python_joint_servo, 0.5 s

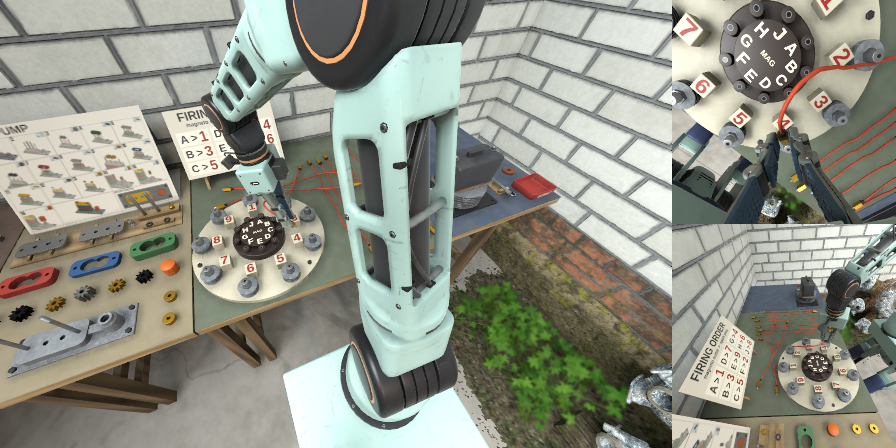R joints 3 16 21 109 -16 65 -38, 428 63 128, -9 -18 -98, 89 -45 0, 16. Torso joints 308. Base. Camera -8 106 591, 60 -25 -76, -38 -92 0
arm.servo_j([0.058, 0.285, 0.373, 1.900, -0.273, 1.130, -0.657])
arm.gripper.move(0.016)
torso.move(0.308)
base.move(0.000, 0.000, 0.000)

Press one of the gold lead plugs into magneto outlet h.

arm.servo_j([0.346, 0.300, 0.498, 1.898, 0.236, 0.836, -1.272])
arm.gripper.move(0.000)
